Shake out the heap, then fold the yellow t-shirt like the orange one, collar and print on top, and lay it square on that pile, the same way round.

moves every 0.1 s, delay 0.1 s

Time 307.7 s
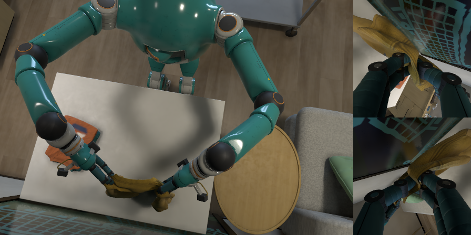C577 R446693246550564442456577547000t500498643i512505648m488501647e380680340 L485693239434565462443424470000t500507645i512498647m488499646e570694305

R501523508502499501500 L502523508502501498500
R501524512502499502500e491502507 L502523513502501498500
R503522516502499502500e490501508 L503522517502501498500
R503522519503499501500 L504522520502502498500
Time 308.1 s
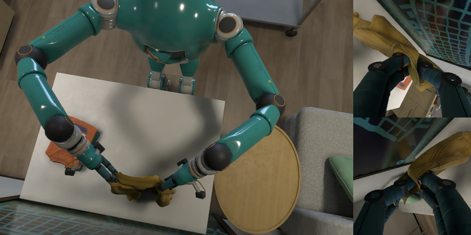C577 R446704248549567444454574549000t500498643i512505648m488501647e377683341 L485704242435567463441426468000t500507645i512498647m488499646e574699306

R504521522503498501500 L505521523502502498500
R504522525503498502500 L505521525502502498500
R504521526503499502500 L505519526502501498500
R504521527503499502500 L505520527502501497500e517502509
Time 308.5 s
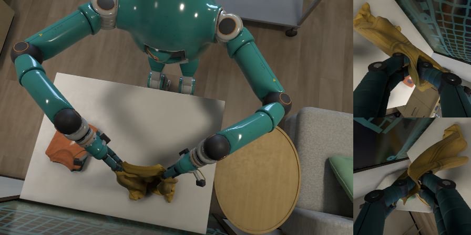C577 R448713258549570448452572550000t500498643i512505648m488501647e372685345 L487713251437570467438428468000t500507645i512498647m488499646e581703309

R504520526502498501500 L505521526502502497500e516501509
R504521526503498501500 L504520526502502498500
R505521524503498502500 L504520525502502498500
R504522523503499502500e494499508 L505521524502501498500
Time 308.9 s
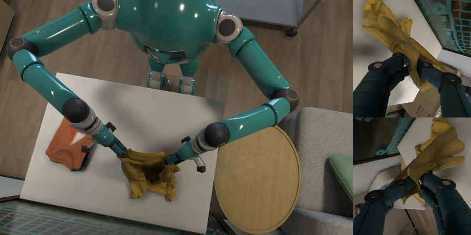C577 R450722269548572451449569552000t500498643i512505649m488501647e368687350 L489722263439573469435431467000t500507645i512498647m488499646e588704313

R504521523503499501500 L504521523502501498500
R504521522503499501500 L504520522503501498500
R504523522503500501500 L504521522
R504523523503500501500 L504522523502500498500
